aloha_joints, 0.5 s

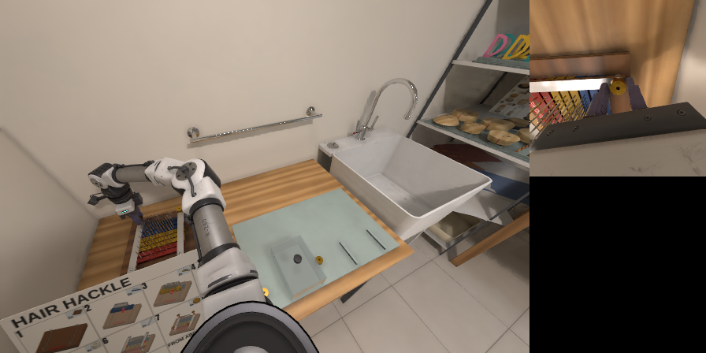R joints -9 96 -109 61 105 -77 -42, 755 401 828, -1 0 -100, 95 32 -1, 32. Torso joints 620. Base. Camera 252 -15 1419, 74 -14 -66, -18 -98 0
[-0.155, 1.672, -1.897, 1.068, 1.830, -1.338, -0.726, 0.29, 0.620, 0.000, 0.000, 0.000]

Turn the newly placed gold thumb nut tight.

[-0.146, 1.628, -1.826, 1.064, 1.753, -1.377, -1.891, 0.29, 0.622, 0.000, 0.000, 0.000]
